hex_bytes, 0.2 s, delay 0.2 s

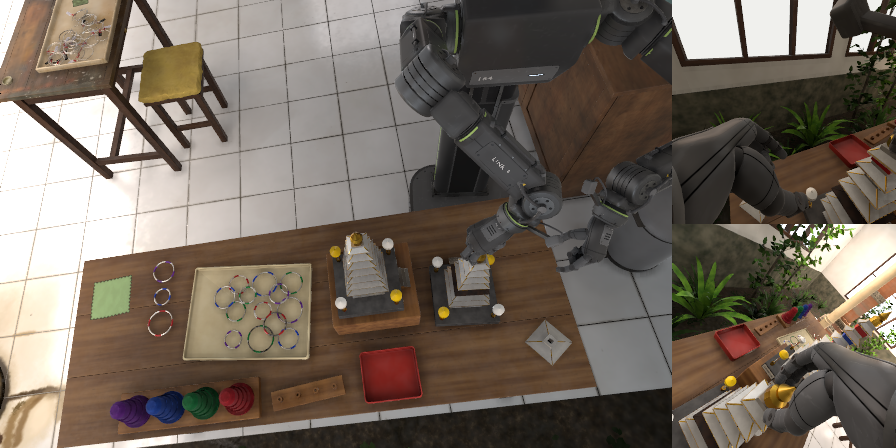R 190 944 338, 0 100 0, -93 0 -37, 29, tips 13 18 105, 20 60 105, 5 60 106, -8 33 56, -18 33 50. L 349 957 331, -65 76 -2, -3 0 100, 29, tips 12 -11 105, 12 -67 106, 6 -37 62, -8 -34 55, -18 -33 50. Base. Camera 2073, -12 90 41, 99 14 0

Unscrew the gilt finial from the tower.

7FF806801800800800C4580181D7F38018047F48008047F680080C7F27FD8007EA8037FA80A800800800A4A800800800800800800800800800800800800800800800800800800
